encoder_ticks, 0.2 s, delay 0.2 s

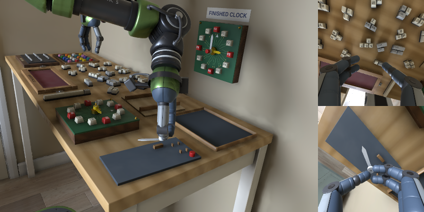R joints 19 -15 91 -40 -92 -61, 288 -376 869, 2 -8 -100, 67 74 -5, 2, tips 0 -9 129, 12 12 132, -12 7 129. L joints 22 -13 104 40 -95 86, 377 261 955, 0 -1 -100, 26 -97 1, 50, tips 0 34 145, 12 -34 146, -12 -33 147. Torso joints 837. Base. Camera -10 -746 1129, 56 74 -37, 81 -58 6
2260,1881,3081,1591,998,1357,2,0,-9,129,12,12,132,-12,7,129,2295,1904,3235,2506,962,3027,50,0,34,145,12,-34,146,-12,-33,147,837,0,0,2048

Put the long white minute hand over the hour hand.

2130,1842,3142,1784,771,1894,0,0,-7,128,12,8,129,-12,6,129,2295,1904,3235,2507,962,3027,50,0,34,145,12,-34,146,-12,-34,147,837,0,0,2048
